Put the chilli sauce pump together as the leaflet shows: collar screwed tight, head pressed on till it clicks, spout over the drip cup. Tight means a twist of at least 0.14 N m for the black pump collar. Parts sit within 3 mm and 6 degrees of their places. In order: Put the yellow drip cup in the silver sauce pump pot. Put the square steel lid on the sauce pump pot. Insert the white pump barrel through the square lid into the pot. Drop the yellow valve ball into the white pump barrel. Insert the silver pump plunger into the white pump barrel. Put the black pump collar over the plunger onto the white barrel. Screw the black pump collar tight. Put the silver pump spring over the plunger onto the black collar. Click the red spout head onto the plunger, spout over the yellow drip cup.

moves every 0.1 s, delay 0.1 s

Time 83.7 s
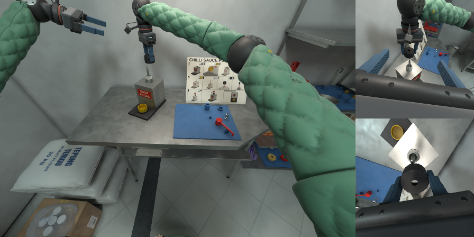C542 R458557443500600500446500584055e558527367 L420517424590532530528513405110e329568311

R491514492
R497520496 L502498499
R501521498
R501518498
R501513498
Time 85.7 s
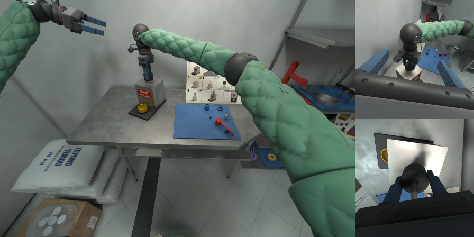C542 R455580441500600500529500596055e559540369 L420517425590532530528513405110e329568311

R501501498500555500500
R501501498500556500500
R500501498500556500500
R500501498500556500500e487508500
R500501498500556500500
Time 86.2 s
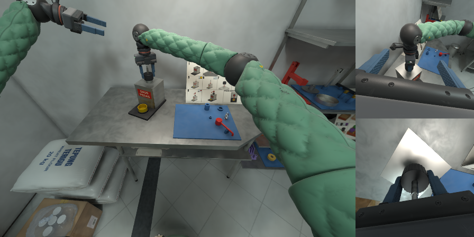C542 R455581441500600500597500523055e559541369 L420518425590532530528513405110e329568311

R500501498500555500500
R500501498500555500500
R500501498500556500500
R500501498500555500500
R500501498500556500500
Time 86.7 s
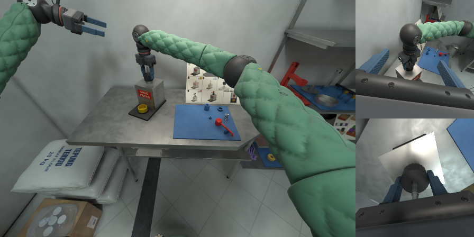C542 R455582441500600500570500429055e559542369 L420518425590532530528513405110e329569311

R500501498500556500500
R500501498500555500500
R500501498500556500500e487509500
R500501498500544500500
R500501498500522500500
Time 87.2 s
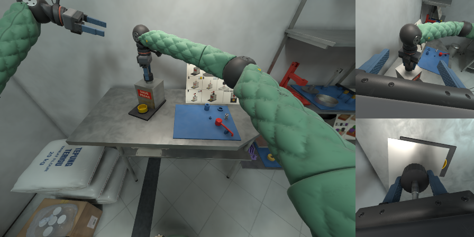C542 R455581441500600500482500402055e559543369 L420518425590532530528513405110e329568311

hold
hold
R500501498500500500514
R500501498500500500511
hold
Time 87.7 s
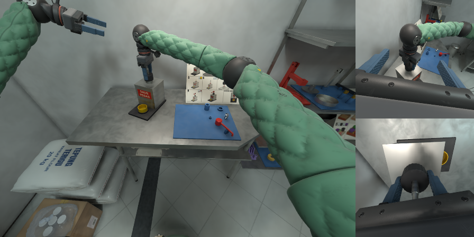C542 R455582441500600500476500403069e558544369 L420518425590532530528513405110e329568311

hold
R502497498500496500500
R502497498500477500500
R501497498500457501500
R501498499500448501500
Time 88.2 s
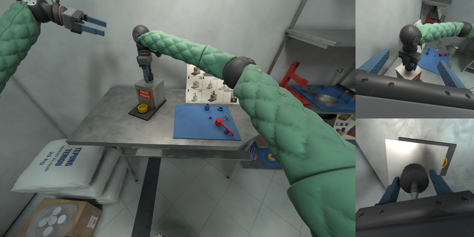C542 R455582441500600499510499400066e559543369 L420518424590532530528513405110e329568311

R501499499501446500500
R501499499501446500500
R501498499500446500500
R502498499500446500500
R501498498500446500500
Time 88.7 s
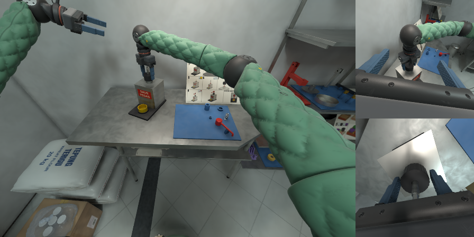C542 R455582441500600500590500456066e559542368 L420518425590532530528513405110e329568311

R501499498500446500500
R501498498500446500500
R501498499500446500500
R501498499500446501500
R501498499500445501500
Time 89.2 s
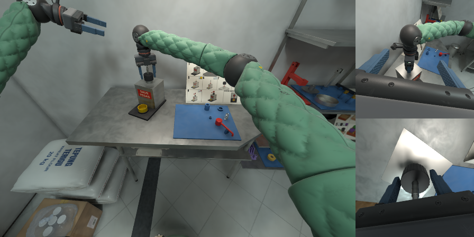C542 R455582441500600500584500555066e559541368 L420518425590532530528513405110e329568311

R501498499500446500500
R501498498500445500500e487506500
R501498498500446500500
R501499499500446500500
R501498499500446500500
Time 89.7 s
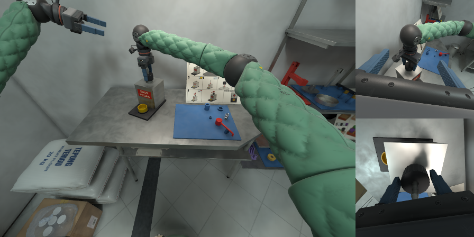C542 R455582441500600500498500600066e559541368 L420517425590532530528513405110e329568311

R501498498500445500500
R501498498500446501500
R501498499500446501500
R502499499500445500500
R501499498500445500500
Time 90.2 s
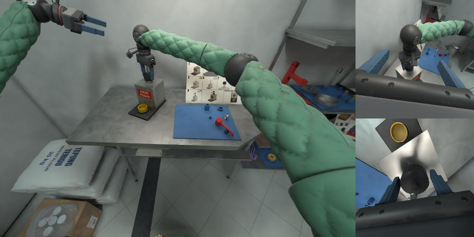C542 R455582441500600500413500550066e560540368 L420517425590532530528513405110e329568311

R501498498500445500500
R501498499500446500500
R501498499500447500500
R501498498500446500500
R502498498500449500500
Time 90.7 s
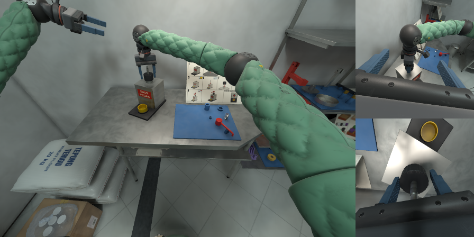C542 R455582441500600500412500452066e559540368 L420517425590532530528513405110e329568311

R502499499500468500500
hold
hold
R501498498500500500494
hold
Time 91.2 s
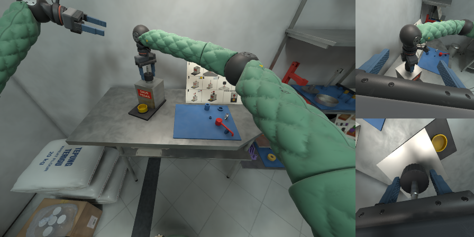C542 R455582441500600499430500429066e559540368 L420517425590532530528513405110e329568311

hold
R501498499500500500494
hold
R500498498501500500494
hold
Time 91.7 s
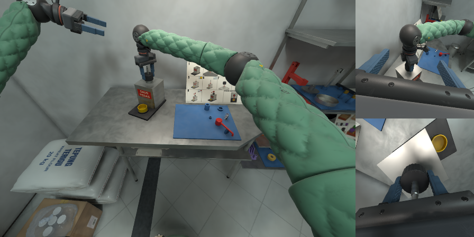C542 R455582441500600500430500429055e559540368 L420517425590532530528513405110e329568311

hold
R501498498500504500500
R501498498500523500500
R500498498500544500500
R500499498500553500500e489508499
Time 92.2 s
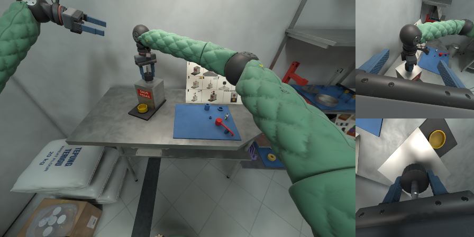C542 R455582441500600500410500456055e559540368 L420517424590532530528513405110e329568311

R501499498500554500500
R501499498500554500500
R501499498500555500500
R501499498500555500500
R501499498500555500500
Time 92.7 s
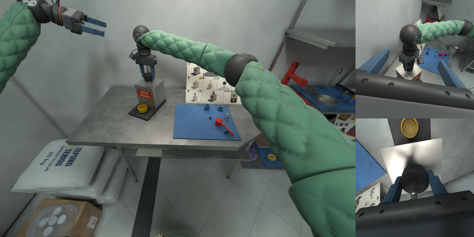C542 R455582441500600500416500554055e560541368 L420518424590532530528513405110e329568311

R501499498500555500500
R501499498500554500500
R501499498500554500500
R501499498500554500500e487509500
R501499498500555500500
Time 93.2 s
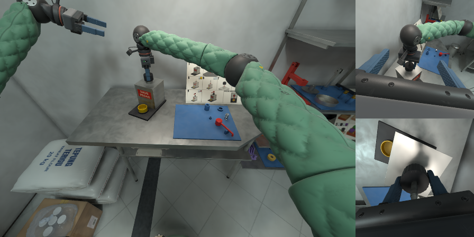C542 R455582441500600500503500600055e560541368 L420517424590532530528513405110e329568311

R501499498500555500500
R501499498500554500500
R501499498500555500500
R501499498500554500500
R501499498500555500500
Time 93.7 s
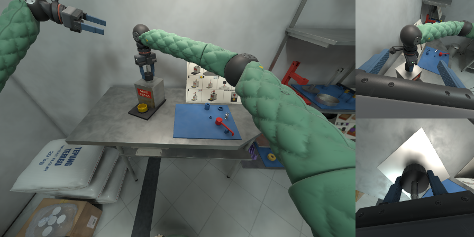C542 R455581441500600500587500549055e560541368 L420516424590532530528513405110e329568311

R501499498500555500500
R501499498500554500500
R501499498500555500500
R501499498500555500500
R501499498500554500500
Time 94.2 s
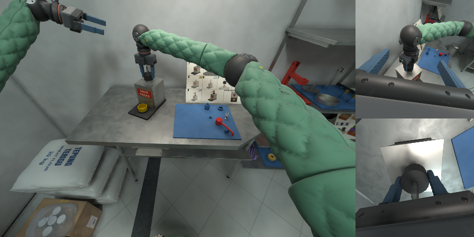C542 R455581441500600500587500450055e559541368 L420517424590532530528513405110e329568311

R501499498500554500500e487508500
R501499498500555500500
R501499498500555500500
R501499498500555500500
R501499498500550500500
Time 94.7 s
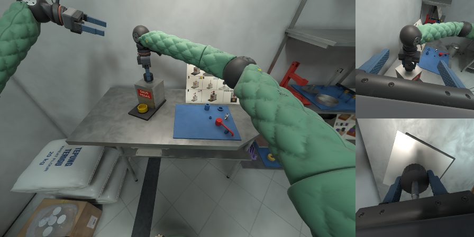C542 R455582441500600500502500400055e559543368 L420517424590532530528513405110e329568311

R501499498500531500500
R501498498500512500500
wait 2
R501498498500500500515
R501498498500500500511
hold
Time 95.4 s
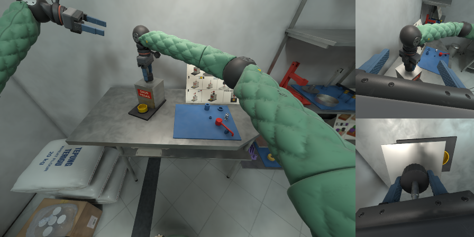C542 R455582441500600500474500403055e559543368 L420517424590532530528513405110e329568311

R501499498
hold
hold
hold
hold
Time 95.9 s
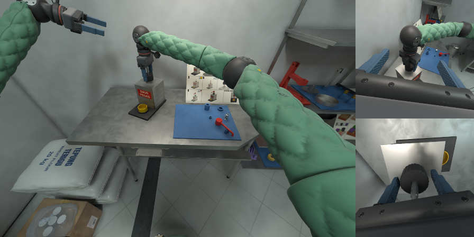C542 R455582441501600500475500403066e559544369 L420517425590532530528513405110e329568311

R501498498500496501500
R501498498500477501500
R501498499500457500500
R501498499500448500500
R501498499500445500500
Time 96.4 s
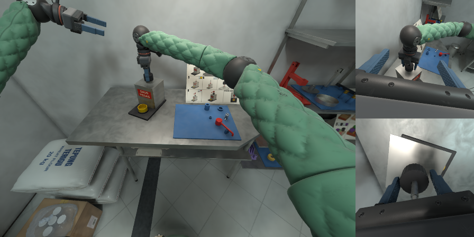C542 R455582441500600499528499404066e559543369 L420517425590532530528513405110e329568311

R501499499500446500500
R501499498500445500500
R501498498500446500500
R501498499500445501500
R501498499500444501500
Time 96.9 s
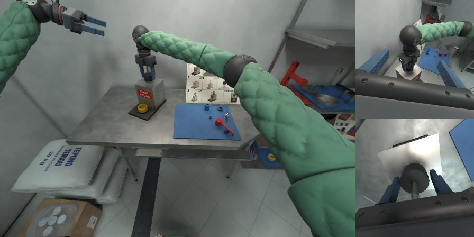C542 R455582441500600499597499474066e559542368 L420517425590532530528513405110e329568311

R502498499501445500500
R501498498501446500500
R501498498500445500500
R501498499500446500500
R501498499500445500500e487508500
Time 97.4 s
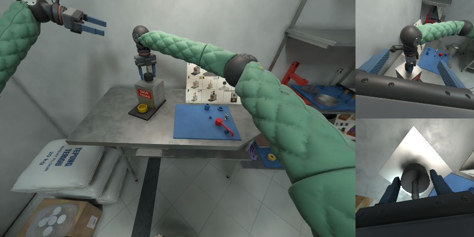C542 R455582441500600500572499570066e559541368 L420517425590532530528513405110e329568311

R501498498500446500500
R501499498499445500500
R501497499500445500500
R501498499500445501500
R501498499500445501500
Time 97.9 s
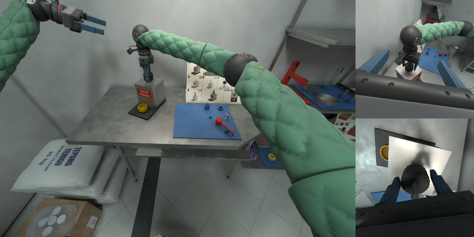C542 R455581441500600500477500597066e560541368 L420517425590532530528513405110e329568311

R501499498500446500500
R501498498500446500500
R501498499500445500500
R502498499500446500500
R502499498500445500500
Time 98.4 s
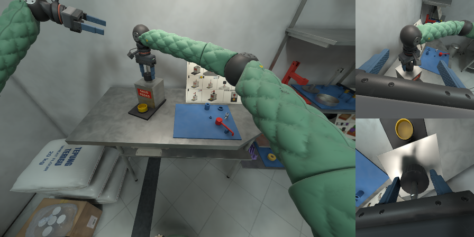C542 R455581441500600500405500532066e560540368 L420517425590532530528513405110e329568311

R501498498500445500500
R501498499500446500500
R501498499500445500500
R501499499500448500500
R501499498500468500500
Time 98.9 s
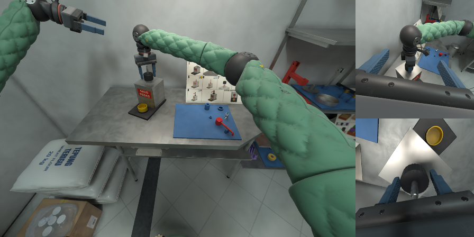C542 R455581441500600500423500436066e559540368 L420517425590532530528513405110e329568311

R501498498500489500500
hold
R501498499500500500494
hold
R501499498500500500494
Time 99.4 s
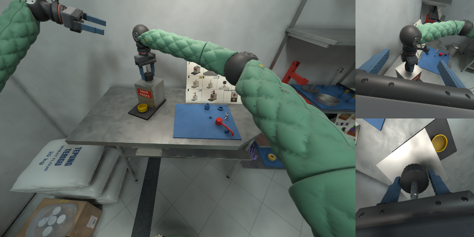C542 R455581441500600499430500429060e559540368 L420517425590532530528513405110e329568311

hold
R501498498500500500494
hold
R501498498500504501500
R501498498500523501500
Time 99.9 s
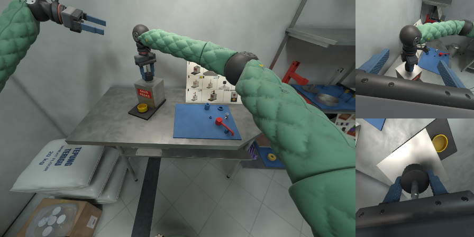C542 R455581441500600500428500430055e559539368 L420517424590532530528513405110e329568311

R501499498500544500500
R500499498500553500500
R500499498501555500500
R501499498501554500500
R501499498500554500500
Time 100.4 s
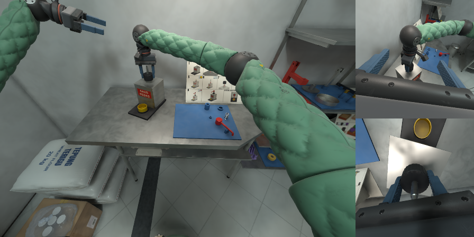C542 R455582441500600500401500516055e559539368 L420517424590532530528513405110e329568311

R501499498500555500500e488508500
R501499498500554500500
R501499498500555500500
R501499498500555500500
R501499498500556500500
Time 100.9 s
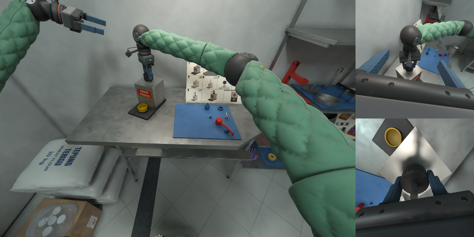C542 R455582441500600500463500593055e560540368 L420516424590532530528513405110e329568311

R501499498500554500500
R501499498500555500500
R501499498500555500500
R501499498500555500500e488508500
R501499498500554500500
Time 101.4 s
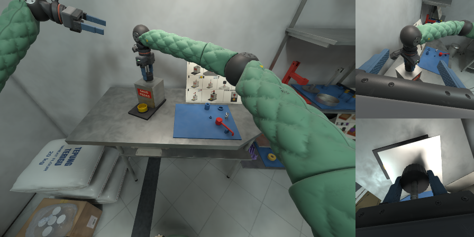C542 R455582441500600500561500579055e560541368 L420517424590532530528513405110e329568311

R501499498500553500500
R501499498500556500500
R501499498500554500500
R501499498500555500500
R501499498500554500500
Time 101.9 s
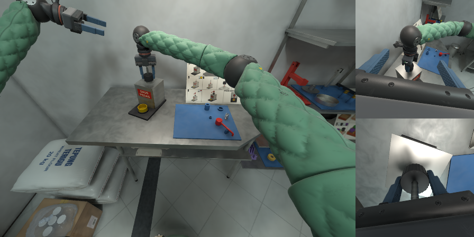C542 R455583441500600500599500490055e560542368 L420517424590532530528513405110e329568311

R501499498500555500500
R501499498500555500500
R501499498500554500500
R501499498500554500500e487508500
R500499498500554500500
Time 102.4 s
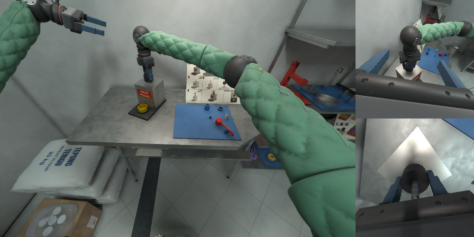C542 R455583441500600500542500409055e559543368 L420517424590532530528513405110e329568311

R500499498500554500500
R501499498500550500500
R501499498500532500500
R501499498500511500500
hold
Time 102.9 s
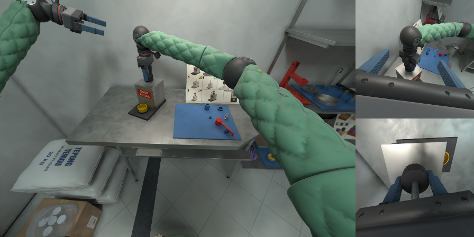C542 R455583441500600500474500403055e559544369 L420517425590532530528513405110e329568311

hold
R501498498500499500514
R501498498500499500511
hold
R501499498500500500500
R501498498500496500500
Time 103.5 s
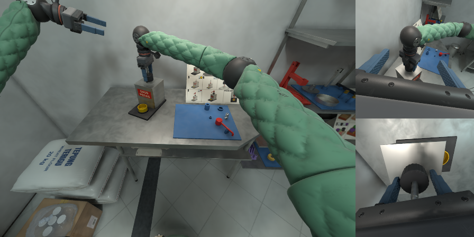C542 R455583441500600500475500403066e559544369 L420517425590532530528513405110e329568311

R501498499500477500500
R501498499500457500500
R501499499500448500500
R501498499500445500500
R501498499500446500500
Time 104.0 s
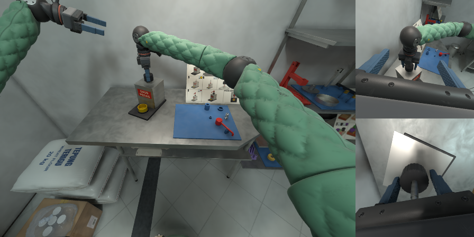C542 R455583441501600500537500407066e559543369 L420517425590532530528513405110e329568311

R501498498500445501500
R501499498500446501500
R502498499500445500500
R501498499500444500500
R501498498500446500500
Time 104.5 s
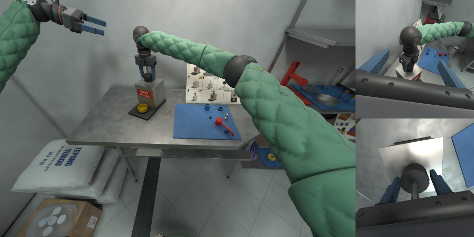C542 R455583441500600500599500485066e559542368 L420517425590532530528513405110e329568311

R501498498500446500500
R501498499500446500500
R501498499500446501500
R501498499500446501500
R502498499500446500500
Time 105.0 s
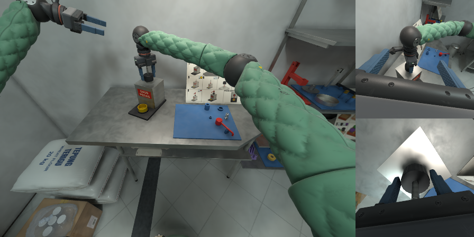C542 R455583441500600500564500577066e560541368 L420517425590532530528513405110e329568311

R501499498500445500500
R501499498500445500500
R501498498500445500500
R501497499500445500500
R501498499500445501500
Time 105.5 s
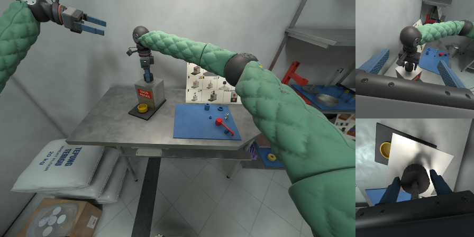C542 R455583441500600500468500595066e559540368 L420517425590532530528513405110e329568311

R501499499500445501500
R502498498500446500500
R501498498500445500500e487508500
R501498499500445500500
R501499499500446500500
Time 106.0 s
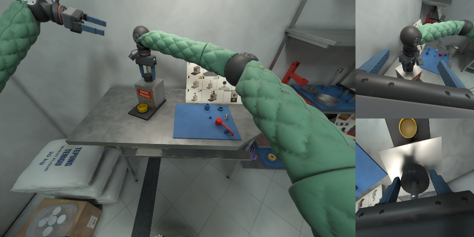C542 R455583441500600500402500520066e559541369 L420517425590532530528513405110e329568311

R501498498500446500500
R501498498500446500500
R501498499500450500500
R501498499500468500500
hold
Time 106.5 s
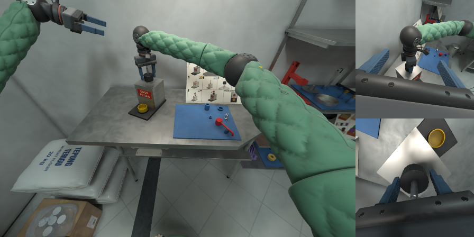C542 R455583441500600500427500432066e559541368 L420517425590532530528513405110e329568311

hold
R502499498500500500494
hold
R501498499
R501498499500500500494
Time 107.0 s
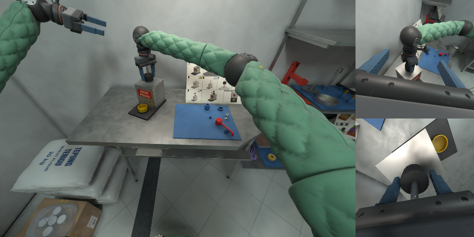C542 R455583441500600499430500428060e559541368 L420517425590532530528513405110e329568311

hold
R501498498501500500494
hold
hold
R501498498500504500500
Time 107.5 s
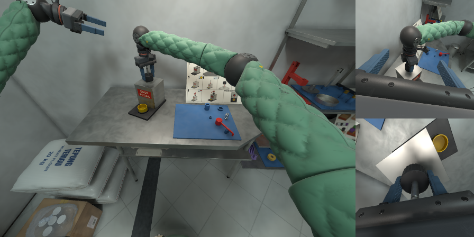C542 R455583441500600500430500428054e560541368 L420517424590532530528513405110e329568311

R501498498500522500500
R501498498500542500500
R501498498500552500500
R501499498500553500500
R501499498500552500500
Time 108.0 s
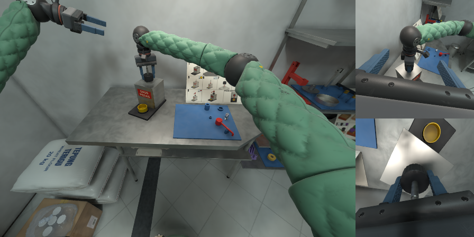C542 R455583441500600500401500483054e560541368 L420517424590532530528513405110e329568311

R501499498500553500500
R501499498500553500500
R501499498500552500500
R501499498500553500500
R501499498500554500500e488507500
